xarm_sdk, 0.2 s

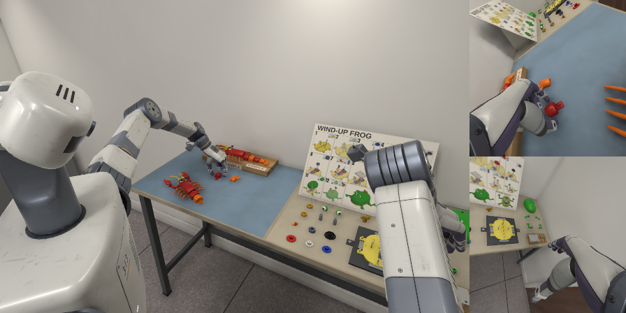R 633 -128 289, 0 0 -100, 100 0 0, 96, tips 15 -12 123, 21 106 124, 4 106 125, -13 107 122, -28 104 102. L 442 669 16, 0 0 -100, -83 56 0, 27, tips 15 -18 124, 15 -76 126, 6 -43 74, -10 -41 66, -21 -39 60. Base. Camera 228 -386 685, 24 85 -48, 96 -29 -3
right.set_servo_cartesian([633.2, -128.5, 288.6, -180.0, 0.0, 90.0])
right.set_gripper_position(850)
right.move_thumb(14.9, -12.0, 123.1)
right.move_index(21.1, 105.6, 124.2)
right.move_middle(3.9, 106.3, 125.3)
right.move_ring(-12.5, 106.7, 121.6)
right.move_little(-28.1, 104.4, 102.2)
left.set_servo_cartesian([442.0, 669.1, 16.2, -179.8, 0.0, -124.0])
left.set_gripper_position(240)
left.move_thumb(14.8, -17.7, 124.2)
left.move_index(15.1, -76.2, 125.7)
left.move_middle(6.3, -43.4, 74.4)
left.move_ring(-10.2, -40.6, 65.7)
left.move_little(-21.4, -39.1, 59.5)
base.move(0.0, 0.0, 0.0)

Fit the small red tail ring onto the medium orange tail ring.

right.set_servo_cartesian([633.0, -128.6, 288.7, -180.0, 0.0, 90.0])
left.set_servo_cartesian([442.2, 669.1, 16.6, -179.8, 0.1, -124.0])
left.set_gripper_position(192)
left.move_thumb(14.8, -23.7, 124.2)
left.move_index(15.1, -70.2, 125.7)
left.move_middle(6.3, -43.3, 74.4)
left.move_ring(-10.2, -40.7, 65.6)
left.move_little(-20.8, -39.0, 59.7)
base.move(-0.1, -0.1, 0.0)
